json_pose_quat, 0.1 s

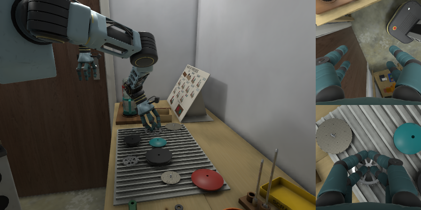R 505 -172 799, 14 -48 -87, -96 -27 0, 0, tips 19 -7 131, 19 6 131, -19 11 132, -19 -9 132. L 451 279 999, 0 0 -100, -87 -50 0, 80, tips 19 48 131, 19 -48 131, -19 -48 131, -19 48 131. Base. Camera -158 -746 1201, 73 61 -32, 64 -77 -1
{"right": {"position": [0.505, -0.172, 0.799], "rotation": [0.155, 0.771, -0.583, 0.207], "gripper": 0.000, "thumb": [0.019, -0.007, 0.131], "index": [0.019, 0.006, 0.131], "middle": [-0.019, 0.011, 0.132], "ring": [-0.019, -0.009, 0.132]}, "left": {"position": [0.451, 0.279, 0.999], "rotation": [0.002, 0.866, -0.500, 0.000], "gripper": 0.080, "thumb": [0.019, 0.048, 0.131], "index": [0.019, -0.048, 0.131], "middle": [-0.019, -0.048, 0.131], "ring": [-0.019, 0.048, 0.131]}, "base": [0.000, 0.000, 0.000]}

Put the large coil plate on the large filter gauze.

{"right": {"position": [0.506, -0.174, 0.803], "rotation": [0.152, 0.777, -0.574, 0.207], "thumb": [0.019, -0.005, 0.130], "index": [0.019, 0.000, 0.129], "middle": [-0.019, 0.003, 0.129], "ring": [-0.019, -0.003, 0.129]}, "left": {"position": [0.451, 0.278, 0.999]}}
